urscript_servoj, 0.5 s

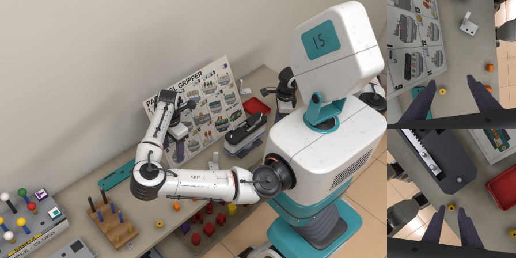R joints 94 50 -99 130 -92 84 31, 333 -172 904, 0 0 -100, 76 -65 0, 30. L joints 114 60 -107 111 102 -89 -37, 422 286 989, 0 -1 -100, -100 -8 0, 72. Torso joints 359. Base. Camera -320 747 2070, 54 -40 -74, -60 -80 0
servoj([1.6329, 0.8687, -1.7196, 2.2765, -1.6028, 1.4629, 0.5398]) # right
rq_move(196) # right
servoj([1.9825, 1.0482, -1.8687, 1.9307, 1.7851, -1.5506, -0.6423]) # left
rq_move(112) # left
set_torso([0.359])
set_base([0.000, 0.000, 0.0000])

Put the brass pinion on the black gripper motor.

servoj([1.6343, 0.8719, -1.7184, 2.2789, -1.6012, 1.4639, 0.5386]) # right
servoj([1.8494, 1.0308, -1.9289, 1.4640, 1.7226, -1.4687, -1.0917]) # left
set_base([0.000, 0.000, 0.0002])
